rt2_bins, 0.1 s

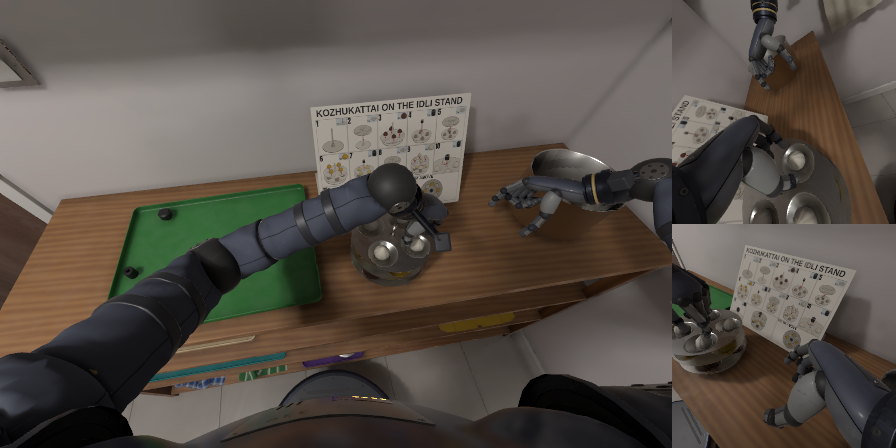R 463 -419 151, -19 46 -87, 92 39 0, 52, tips 15 1 124, 15 92 126, 6 44 74, -9 40 66, -21 39 60. L 422 -203 150, 0 0 -100, -45 89 0, 25, tips 14 -19 124, 15 -74 125, 7 -44 66, -10 -41 59, -22 -41 53. Base. Head -3 55. Camera 122 -5 641, 57 -3 -82, -6 -100 0

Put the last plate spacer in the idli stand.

0 128 128 128 128 128 128 117 128 128 128 128 128 128 128 128 128 128 128 128 128 128 128 128 140 137 126 129 132 177 128 128 128 128 128 128 128 128 129 128 128 128 128 129 130 128 128 128 128 128
